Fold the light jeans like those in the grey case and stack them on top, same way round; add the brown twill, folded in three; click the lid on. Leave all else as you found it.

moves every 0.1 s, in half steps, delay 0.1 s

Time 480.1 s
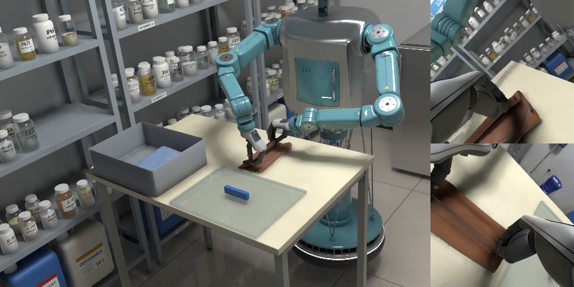C526 R510732675468591527569542441000t516543622i520556624m504553622e496658741 L536732711468591527570542442000t513455622i518445625m504447624e632686656

hold
L500502500
hold
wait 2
Rt503519491i500485494m501497499 L502500500498500498500t505480490i502517493m501507497
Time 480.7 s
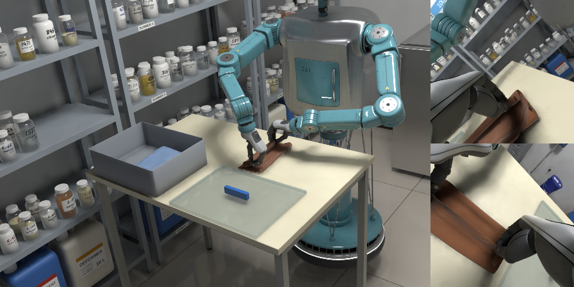C526 R510732675468591527569542441000t516543622i520556624m504553622e496658741 L537732711468591527569542442000t513455622i518445625m504448624e633687656

R500500500498500498500t501508497i501493498m501501501 L502498500496500496500t504491496i502510496m500502498
R498500502494500494500t500492502i501504501m500509503 L500498502494500494500t502509501i502496500m500492501
R496498502492500490500t499490502i501504501m500507502 L498498504492500490500t501508502i501498500m500496501
R496498504490500488500t499482502i501511501m500513502 L496496504490500488500t501515502i501492500m500490501e474484494
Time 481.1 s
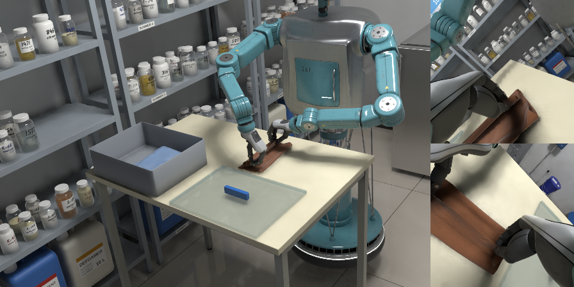C526 R510732675470592525570540441000t516543622i521557624m504555623e495658742 L537732711470592525570539441000t514456622i521444625m504446624e632686656

R496498504488500486500t500492502i501504501m500503501 L494496504488500486500t500508501i501496500m500496500
R494498506486500484500t500492500i500506500m500506500 L494498504486500484500t500509500i500492500m500493500
R492498506484500482500t500498500i500501500m500501500 L492498506486500484500t500502500i500498500m500499500
R492498506484500482500t500493500i500507500m500507500 L492496504484500484500t500506500i500494500m500494500
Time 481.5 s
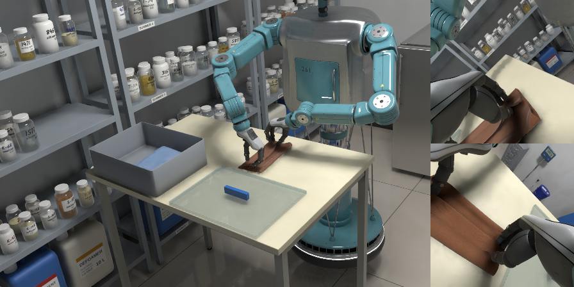C526 R509732676481597516574525437021t515528624i521565625m504565625e490661750 L536732712481597516574525438018t515470624i521437625m504437625e624682655

R492498506484500482500t500498500i500502500m500502500 L494498504484500482500t500502500i500498500m500497500
R494498506486500484500t500494500i500506500m500506500 L494498506486500482500t500508500i500492500m500492500
R494500506488500484500t500499500i500501500m500501500 L494500506488500484500t500502500i500498500m500498500
R496500504490500486500t500493500i500507500m500507500 L494498504488500488500t500507500i500493500m500494500
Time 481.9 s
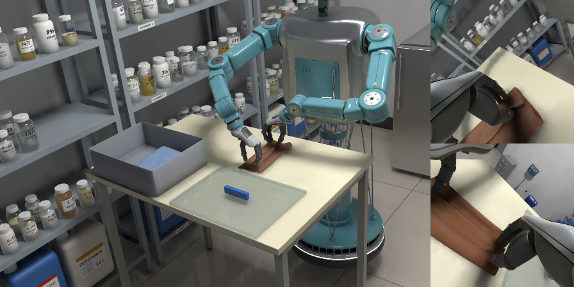C526 R508731676493600505576509436032t515524624i521570625m504570625e487665756 L535731712494600506576508436029t515475624i521431625m504431625e616680656

R496500504490500490500 L496500504490500490500t500507500i500494500m500494500
R498500502494500494500 L498500502494500494500m500494500
hold
hold
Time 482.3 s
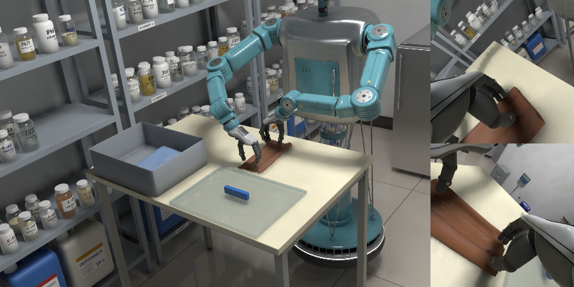C526 R508731677500600500576500436042t515518624i521575625m504576625e486667759 L535732713500600500577500436041t515481624i521425625m504425625e612678657

hold
hold
R498498502494500494500t500501500i500499500m500499500 L498496504496500494500t500499500m500501500
R496498506490500488500 L498494508490500488500
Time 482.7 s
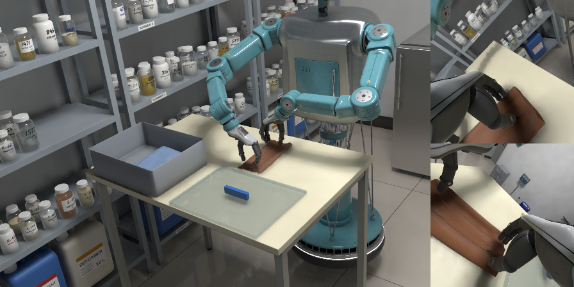C526 R508731677502600499577498436043t515518624i521576625m504576625e486668760 L535731713501600499577498436043t515482624i521424625m504424625e611678657

R496500508486500484500 L496496508486500484500
R498502506484500484500 L496500504484500482500
R500504504486500484500 L498504500486500484500
R502504504488500484500 L500506500488500486500
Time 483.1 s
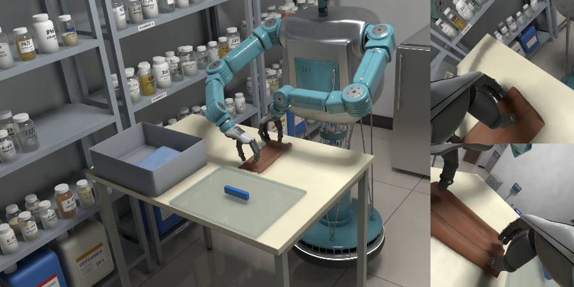C526 R508732678513599489575483437041t515519624i521575625m504575625e486673765 L535731714513599489575483437042t515482624i521424625m504425625e603674660

R504506504488500486500e502514514 L502504498488500486500
R504504500490500490500 L502502498490500488500
R506504496494500494500 L504502496492500492500
R510502494496500496500 L508504494496500496500
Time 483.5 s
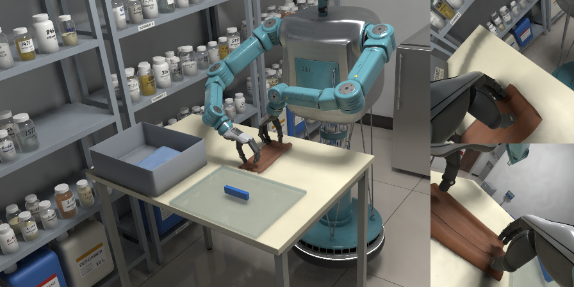C526 R509732678521596483574473438041t515519624i521575625m504575625e486675767 L535732713521596483574473438042t515482624i521424625m504425625e599673662

R512502492 L510502490498500498500
R512500490498500498500 L512500490
R512500488 L514500488
R514500486 L514500488
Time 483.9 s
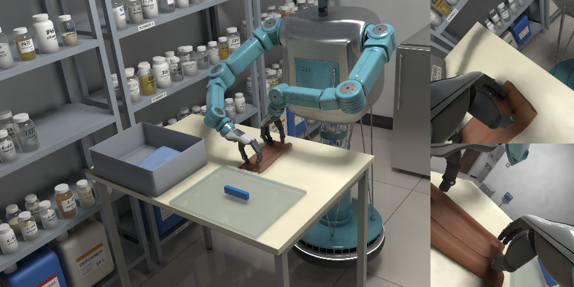C526 R511733676522596481573471439041t515519624i521575625m504575625e488676766 L538732711522596481573471439042t515482624i521424625m504425625e600672661

R516500486 L514500488
R514498488 L514498488
R514498488 L514498488
R514498488 L514500488
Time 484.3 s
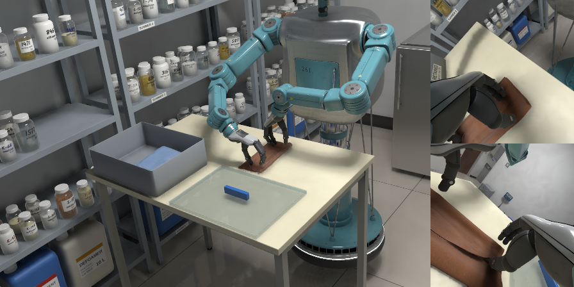C526 R514732673522596481573471438041t515519624i521575625m504575625e489676763 L541732708522596481573471439042t515482624i521424625m504425625e603672659

R512500490 L512500490
R508498492 L510500492
R506498496 L506498496
R502500498 L502498498
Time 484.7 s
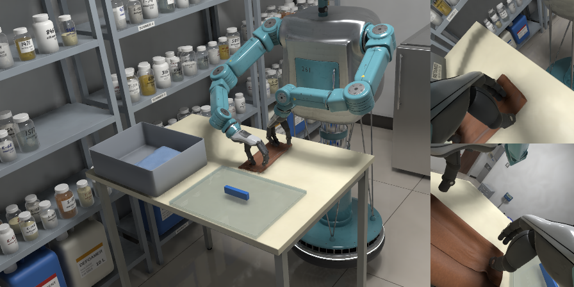C526 R517732671522596481573471439041t515519624i521575625m504575625e490677762 L543732707522596481573471439042t515482624i521424625m504425625e606672657

hold
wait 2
R500496504 L498498502
R498494510 L494494504
R496492516 L488492506
